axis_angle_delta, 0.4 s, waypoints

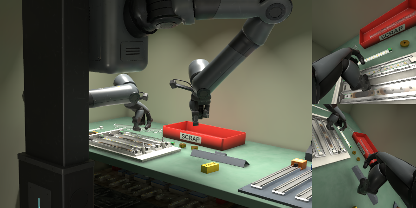R 413 -110 996, 0 0 -100, 87 49 0, 19, tips 17 22 107, 26 71 109, 6 44 74, -13 40 67. L 464 197 916, 0 -5 -100, -97 -26 2, 20, tips 18 -21 108, 26 -71 109, 6 -44 75, -13 -40 67. Base. Camera -890 -1034 1331, 75 64 -16, 65 -76 2

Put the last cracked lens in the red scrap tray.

right position: 0.0 0.0 0.0; thumb: 0.0 0.0 0.0; index: 0.0 0.0 0.0; middle: 0.0 0.0 -0.1; ring: 0.0 0.0 0.0
left position: -0.1 0.3 -3.5; rotation: 0.18 0.38 0.91 0.5; gripper: 2.1; thumb: 0.0 0.0 0.0; index: 0.0 0.0 0.0; middle: 0.0 0.0 0.0; ring: 0.0 0.0 0.0
base: 0.0 0.0 0.0
